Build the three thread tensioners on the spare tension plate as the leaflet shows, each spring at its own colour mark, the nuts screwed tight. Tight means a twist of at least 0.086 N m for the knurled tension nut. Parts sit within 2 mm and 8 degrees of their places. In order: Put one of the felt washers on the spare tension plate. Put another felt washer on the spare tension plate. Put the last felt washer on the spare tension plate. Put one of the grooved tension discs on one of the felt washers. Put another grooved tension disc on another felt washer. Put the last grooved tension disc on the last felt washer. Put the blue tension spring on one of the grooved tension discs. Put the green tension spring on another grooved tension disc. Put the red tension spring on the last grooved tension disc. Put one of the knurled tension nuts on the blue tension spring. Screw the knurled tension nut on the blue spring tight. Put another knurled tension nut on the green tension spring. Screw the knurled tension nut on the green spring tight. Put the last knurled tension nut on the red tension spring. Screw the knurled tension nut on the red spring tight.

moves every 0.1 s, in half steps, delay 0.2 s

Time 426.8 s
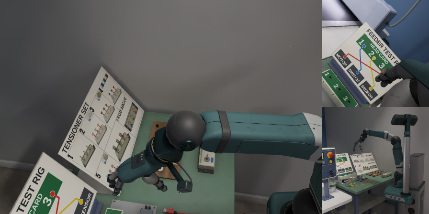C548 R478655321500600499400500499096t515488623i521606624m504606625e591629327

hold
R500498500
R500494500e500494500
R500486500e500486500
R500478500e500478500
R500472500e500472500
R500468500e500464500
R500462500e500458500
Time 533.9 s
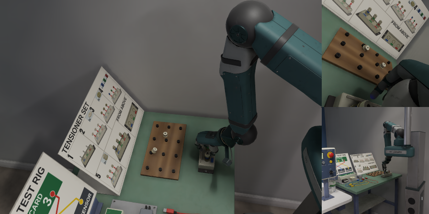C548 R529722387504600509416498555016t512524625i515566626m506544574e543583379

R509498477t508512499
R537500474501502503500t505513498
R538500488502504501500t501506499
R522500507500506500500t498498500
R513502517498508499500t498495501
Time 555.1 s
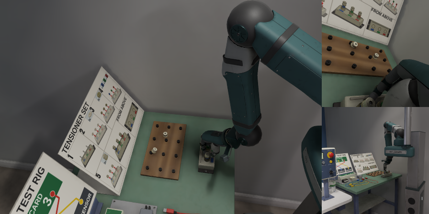C548 R531722386489599491439500579002t509535623i517559624m507545562e544584381

R502500501490528520500
R502500501490528520500
R502500501492526521500t515519493
R503500499492526524500
R503502499494526525500
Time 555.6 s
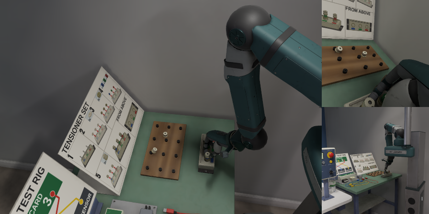C548 R532722386471595487460500592002t509535623i517559625m507545562e544588383

R502502501494524525500
R500502500495520520500
hold
R496500502
hold
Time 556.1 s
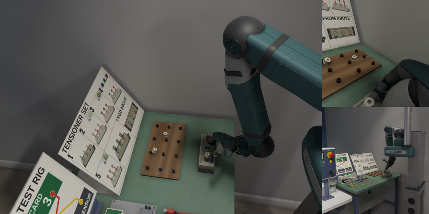C548 R532722385451587489479501598001t509536623i517560625m507545562e544596386

R496500502502500501500
hold
hold
R494500501509490494500t508509498i500492497
R493498503515480488500t499500500i500499500
R492498502519476484500t500498500i500502500
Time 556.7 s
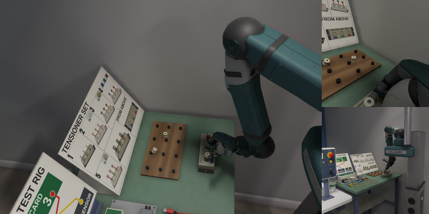C548 R532722385451587489479500598001t509536623i517560625m507545562e544596386

R493498500519474484500t501497500i501504500
R496500500519474484500t502497500i500504500
R497500498518474483500i500502500
R495500497518474483500
R495498497519474484500
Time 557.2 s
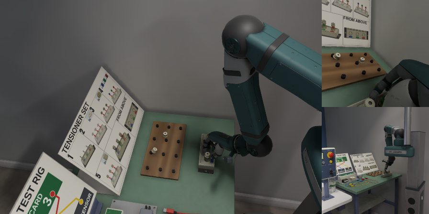C548 R531722386466594495457489590008t509531623i517564625m507545562e543594385

R497498498519472484500
R498498496518474483500
R498500496518474483500
R498500496519474484500t502499500m500499502
R495500497519474484500t503498500i499501500m500499507
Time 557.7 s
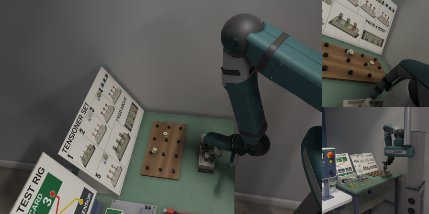C548 R531722385480598505435483574009t509531623i517564625m507545562e542592383

R496500495519474484500t504497501i499502500m500499508
R498500496519474484500t503498501m500499507
R498500496519474484500t502499501m499500505
R498500496519474484500t502499500m499500502
R499500494519474484500m500500502
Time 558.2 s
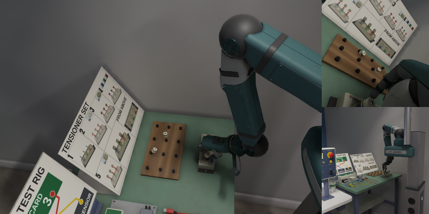C548 R531722385492598519417482553012t514528624i516566625m507543571e541591381

R499500494519474484500t501500500
R499500494519474484500
R498502496518474486500
R498502496520474487500
R499502494521474485500
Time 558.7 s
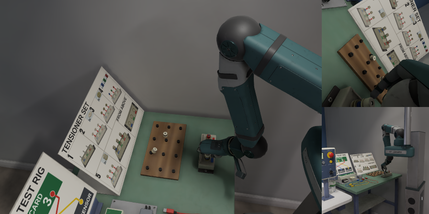C548 R531722385499594535405488529012t515527624i516566625m507543574e539591378

R500502496521474485500
R500502496521474485500
R500502496518476486500
R499500497511484490500
hold
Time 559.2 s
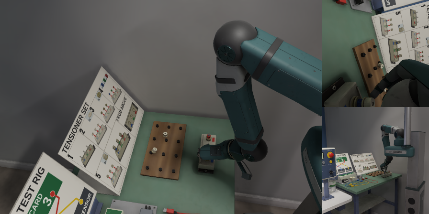C548 R531722384500585552400498503012t515528624i516566625m507543574e537592376

hold
Rt500504500i500497500
hold
Rt500504500i500497500
Rt500504500i500497500
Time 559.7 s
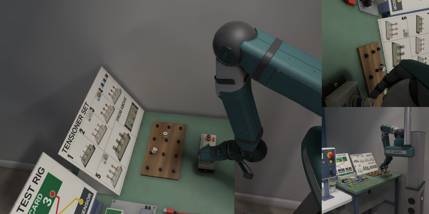C548 R531722384500584555400501499009t515529624i516565625m507543574e537592376

Rt500499500i500497500
Ri500496500
Rt500505499i500497499
Rt501513497i501490497m500500498
Rt502519494i503484494m500500497
Rt502519493i503483493m500500497
R500500500499502502500t502519493i503482493m500500497
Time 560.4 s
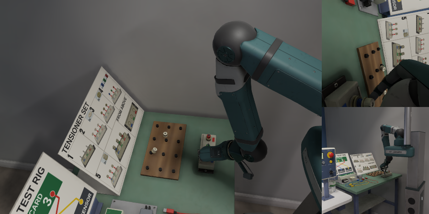C548 R531722384500584555400501499005t515532624i516561625m507543573e537592376

R499498502490510501500m500500497
R500498504480518502500i503484494m500500497
R499498506476524501500m500500497
R499498506475524503500
R499498506476526504500t503517495i501486495m500500497
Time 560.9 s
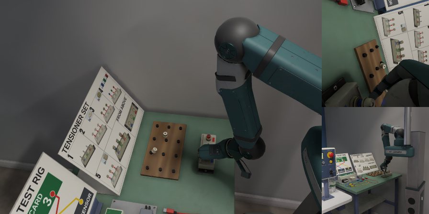C548 R531722384503588547400500508004t514533624i517560625m507543568e537590376

R499498506478526505500t503511497i500492497m500500497
R500498504478526505500t503509498i499494498
R500498504480526506500i500494498m500501498
R500498504481528507500i501493498
R500498504480528509500t503510497m500501499
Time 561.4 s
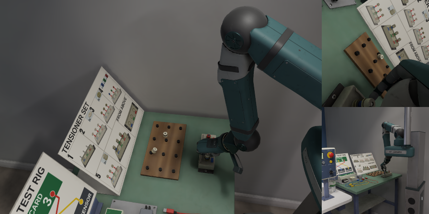C548 R531722385508596526405500531004t514532624i516560625m507544564e540585377

R501500506482528510500t504511497
R501500506482528510500i501492498
R501500506482528510500t504513496i501491497
R501500506484528511500t505514496i501490497
R502500504485528512500t506516495i502489496
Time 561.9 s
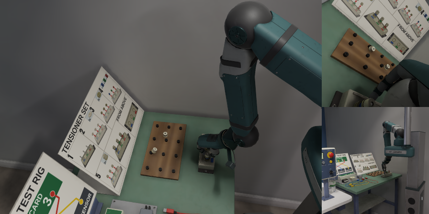C548 R531722385505600508416500554004t513533624i516560625m507545563e542583378

R502500504485530512500t507518494i502487496
R504500505486530515500t508520493i502486495
R504500505488530516500i501485494
R502500504488528516500t509520493i502485494
R504500505488528516500
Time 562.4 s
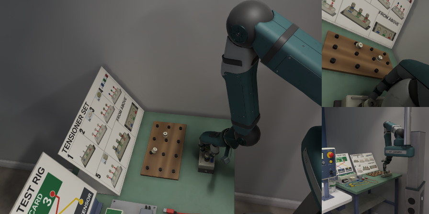C548 R531722385493600495433500574004t511533624i517559625m507545563e544583380

R505500503488528516500
R505502503489528517500t512520493
R505502503490528520500
R505502503492528521500
R505502503492526521500t514520493
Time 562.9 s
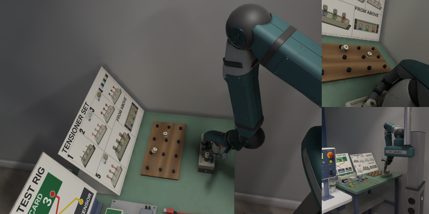C548 R531722385477596488453500588003t509534624i517559625m507545563e544586382

R505502503491526523500
R505502503492526524500
R505504503494524525500t516520493i501486495
R503502502497516517500
R502502504
